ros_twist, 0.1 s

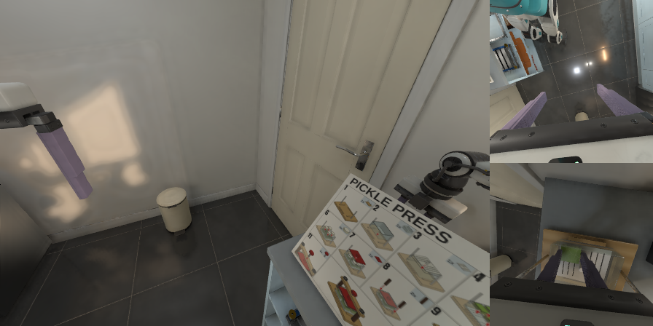R 554 -475 64, 15 8 -99, -88 -45 -17, 47. L 361 354 334, 0 0 -100, -29 96 0, 128. Base. Camera 160 3 521, 86 3 -51, 3 -100 0

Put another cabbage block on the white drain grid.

right_twist: {linear: {x: -0.006, y: -0.007, z: 0.043}, angular: {x: 0.00, y: 0.00, z: 0.00}}
right_gripper: {position: 0.047}
left_twist: {linear: {x: 0.000, y: 0.000, z: 0.000}, angular: {x: 0.00, y: 0.00, z: 0.00}}
left_gripper: {position: 0.128}
cmd_vel: {linear: {x: 0.000, y: 0.000}, angular: {z: 0.00}}
